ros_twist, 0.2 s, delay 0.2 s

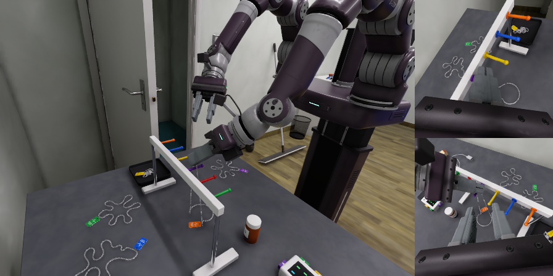R 561 75 1084, 43 62 -65, 82 -57 -1, 30. L 609 168 1012, 63 -41 -66, -75 -53 -39, 1. Base. Camera 752 590 1292, -34 -83 -44, -93 35 6

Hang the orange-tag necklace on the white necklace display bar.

right_twist: {linear: {x: 0.000, y: 0.000, z: 0.000}, angular: {x: 0.00, y: 0.00, z: 0.00}}
right_gripper: {position: 0.030}
left_twist: {linear: {x: 0.000, y: 0.001, z: 0.016}, angular: {x: 0.00, y: 0.00, z: 0.00}}
left_gripper: {position: 0.006}
cmd_vel: {linear: {x: 0.000, y: 0.000}, angular: {z: 0.00}}
